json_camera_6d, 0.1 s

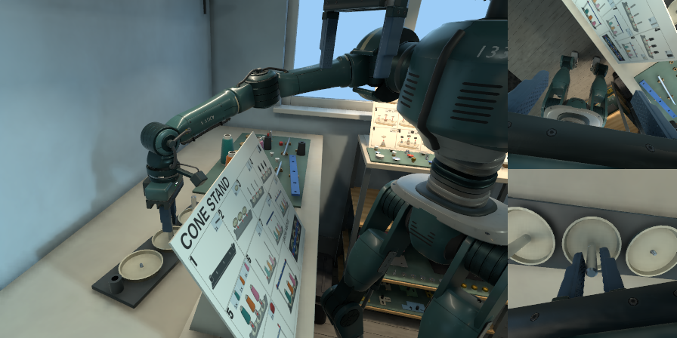R -198 127 684, -3 91 42, -7 42 -91, 21. L 148 -160 443, -3 91 42, -43 -39 81, 110. Base. Camera 1295, 3 -91 -42
{"right": {"position": [-0.198, 0.127, 0.684], "rotation": [0.997, 0.059, -0.048, -0.068, 0.419, -0.905], "gripper": 0.021}, "left": {"position": [0.148, -0.160, 0.443], "rotation": [-0.902, 0.158, -0.401, -0.431, -0.393, 0.812], "gripper": 0.110}, "base": [0.000, 0.000, 0.000]}

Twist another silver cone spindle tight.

{"right": {"position": [-0.198, 0.127, 0.684], "rotation": [0.998, 0.055, -0.033, -0.053, 0.418, -0.907], "gripper": 0.021}, "left": {"position": [0.148, -0.160, 0.443], "rotation": [-0.902, 0.158, -0.401, -0.431, -0.393, 0.812], "gripper": 0.110}, "base": [0.000, 0.000, 0.000]}
